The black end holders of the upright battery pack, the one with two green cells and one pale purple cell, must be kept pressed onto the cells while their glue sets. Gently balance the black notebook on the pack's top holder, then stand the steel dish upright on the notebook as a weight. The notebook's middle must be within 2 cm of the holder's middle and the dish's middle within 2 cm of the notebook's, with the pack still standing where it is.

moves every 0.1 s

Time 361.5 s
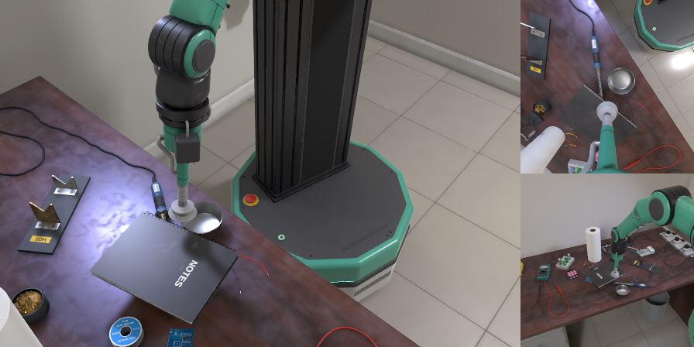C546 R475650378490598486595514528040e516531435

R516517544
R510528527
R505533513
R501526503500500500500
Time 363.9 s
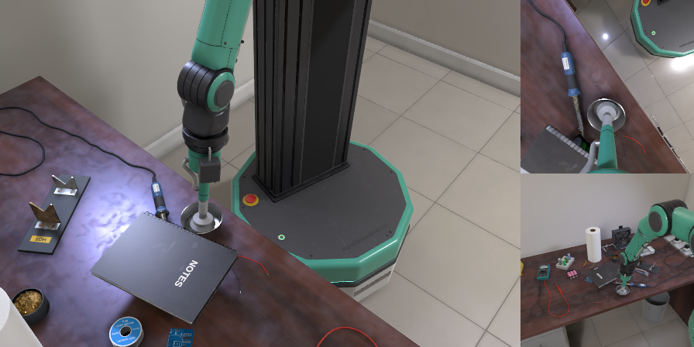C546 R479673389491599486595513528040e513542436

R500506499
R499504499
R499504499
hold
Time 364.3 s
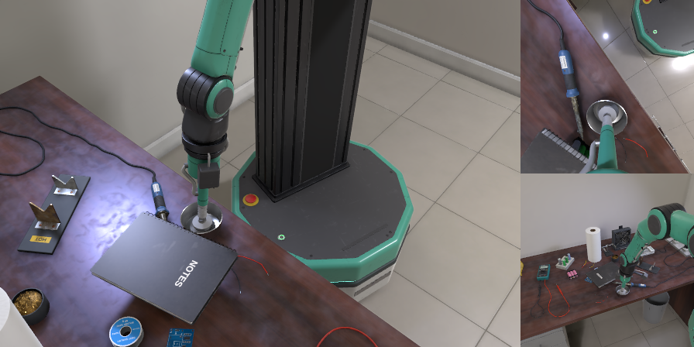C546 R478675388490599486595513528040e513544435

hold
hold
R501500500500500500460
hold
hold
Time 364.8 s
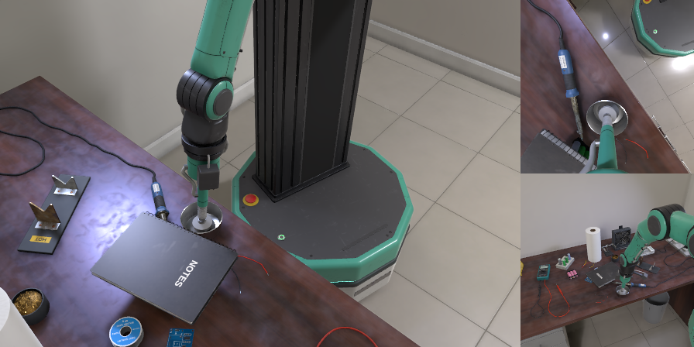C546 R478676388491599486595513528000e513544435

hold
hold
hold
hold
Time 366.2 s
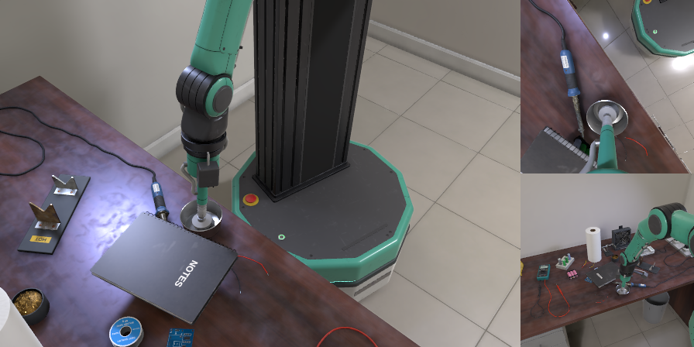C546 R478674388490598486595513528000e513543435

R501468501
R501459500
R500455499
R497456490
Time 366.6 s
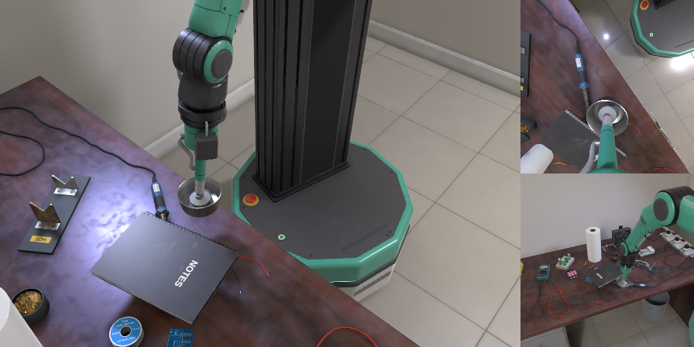C546 R479658388490598485595514528000e515529438

R493463479
R488476465
R485491457
R484501453
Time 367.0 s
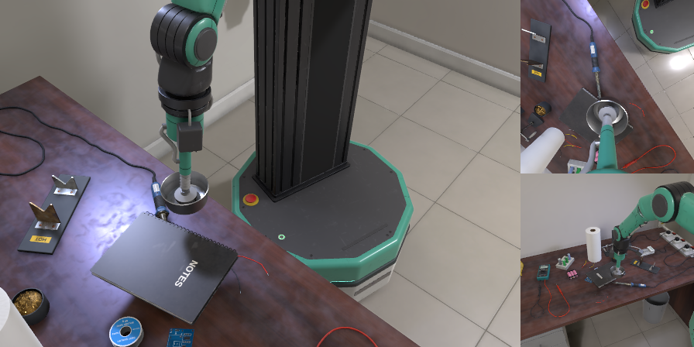C546 R475647376491599486595513528000e516530436

R484505454
R487512462
R490518471
R494519483
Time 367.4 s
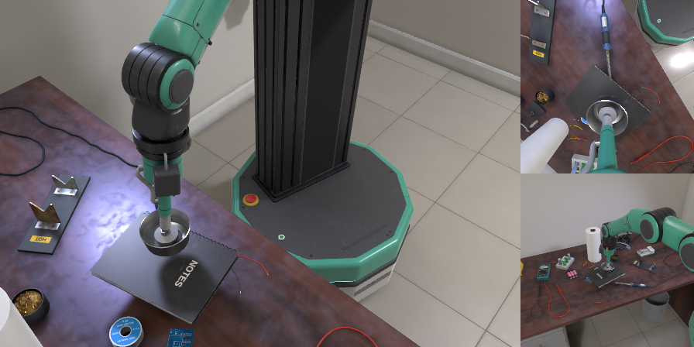C546 R470650362491599487595512528000e515550429

R497515492
R499508497
R499503499499500501500
hold
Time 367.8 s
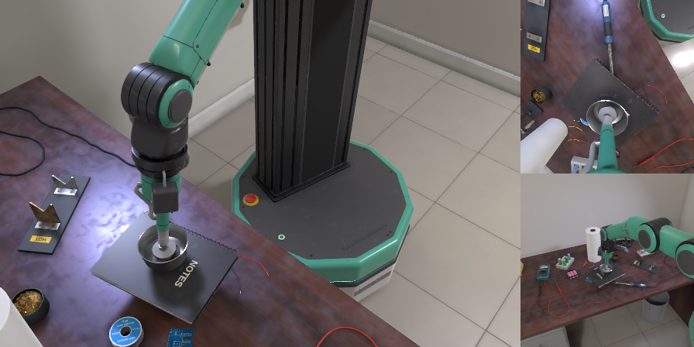C546 R469655359490599486595513528000e514555429

hold
hold
R500502499
R500504499
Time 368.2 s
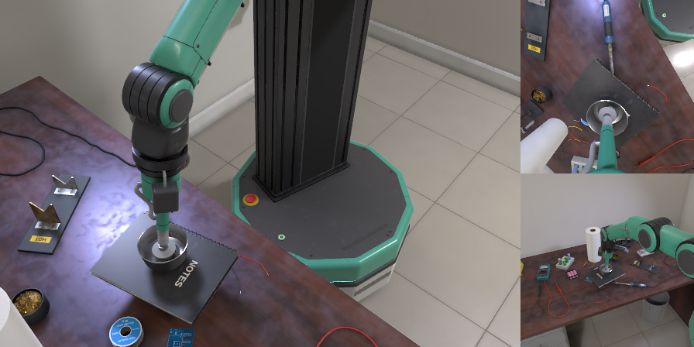C546 R468656359490598485595514528000e514555429

R500505499
R500504499
R500503499
R500503499
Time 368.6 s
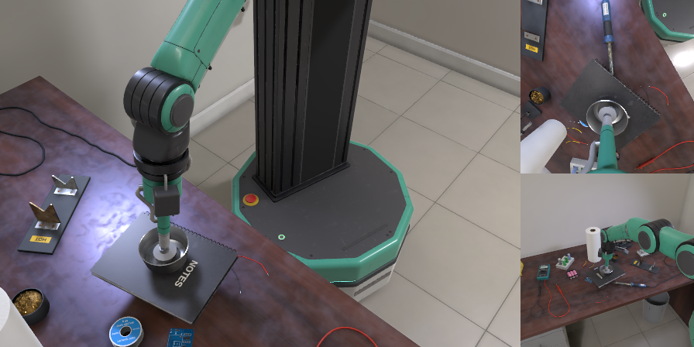C546 R469657359490598486595514528000e514557429

hold
R499502498
R499503498
R500504499
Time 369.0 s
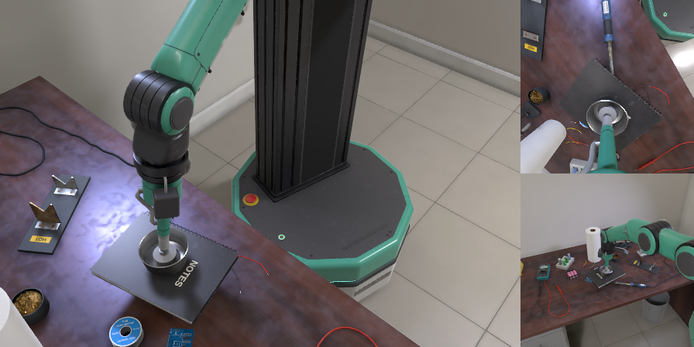C546 R468658359490598485595514528000e514558429

R500500499
hold
R500500499
hold
hold
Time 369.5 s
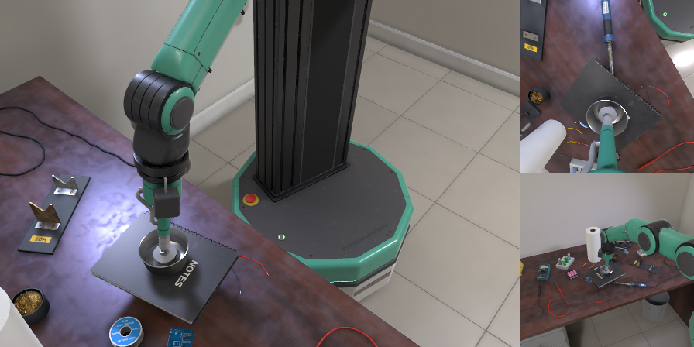C546 R468658359490598485595514528000e514558429

hold
R500501499500500500530
hold
hold
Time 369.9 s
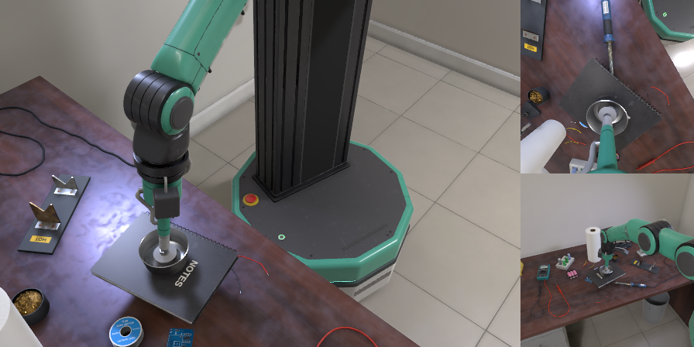C546 R468658359490598486595513528040e514558429

hold
hold
R502497503
R503494504
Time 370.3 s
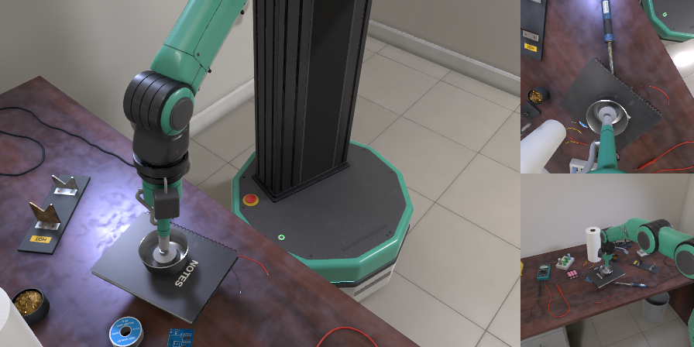C546 R469658359490598486595513528040e514557429

R502488504
R501483502
R500472501
R502462501
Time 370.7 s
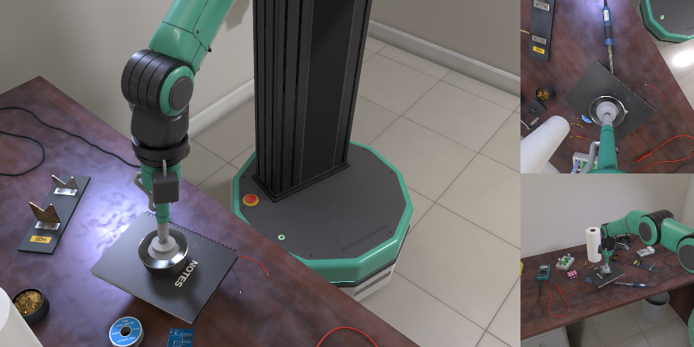C546 R469649359490598485595514528040e515549429

R506454509
R513454519
R517461526
R520472529
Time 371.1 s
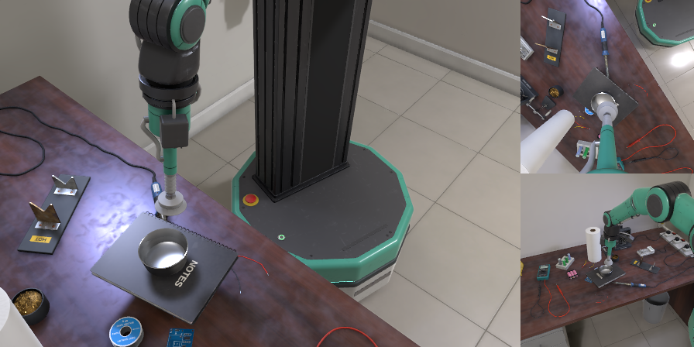C546 R474632367490598485595514528040e518528434

R517482524
R511488516
R505494508
R502498503
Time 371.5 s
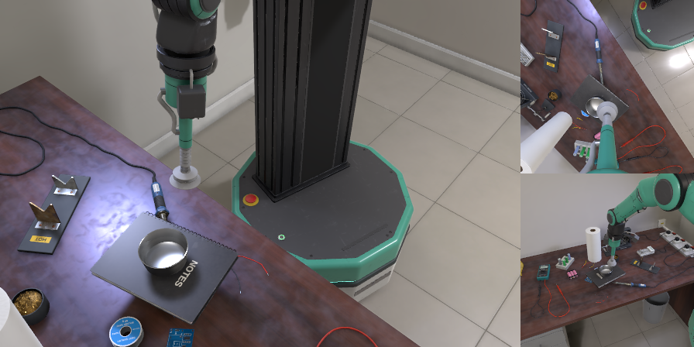C546 R478628373490598485595514528040e521518439

hold
hold
hold
hold
R501498501
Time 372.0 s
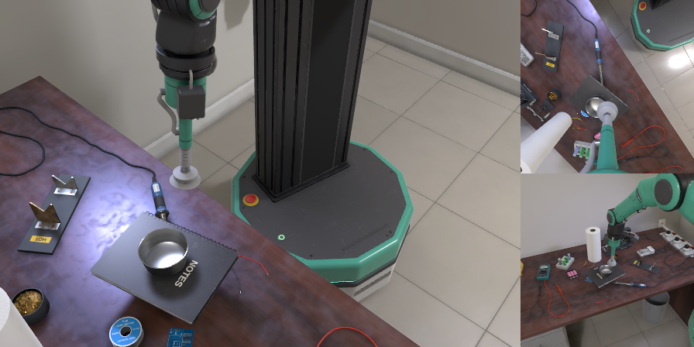C546 R478628373490598486595513528040e521518439

hold
hold
hold
hold
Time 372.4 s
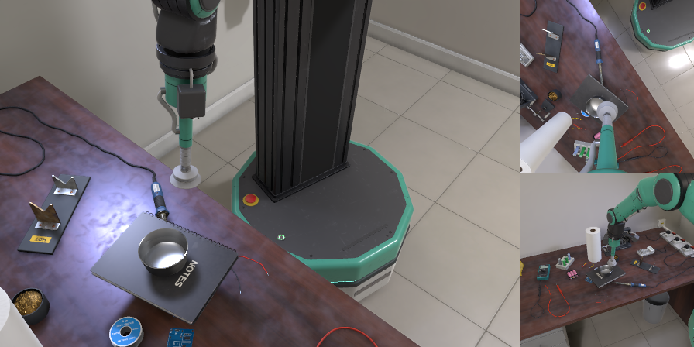C546 R478628373490598486595514528040e521518439

R500499501
hold
hold
hold
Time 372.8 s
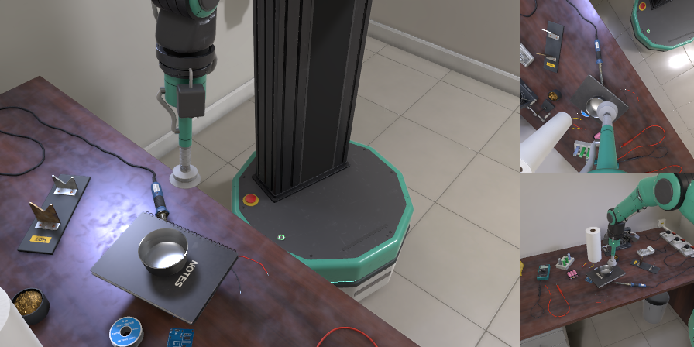C546 R478628373490598486595513528040e521518439

done
